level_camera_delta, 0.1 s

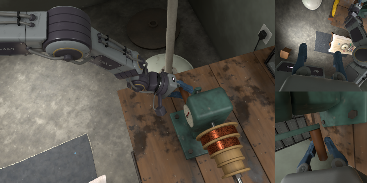R 99 680 347, 82 57 0, -56 81 -16, 18. L -205 282 501, 0 100 0, 27 0 -96, 72. Camera 759, -7 88 46, 100 8 0

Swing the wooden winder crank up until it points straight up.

R467488490498500507499 L499500500
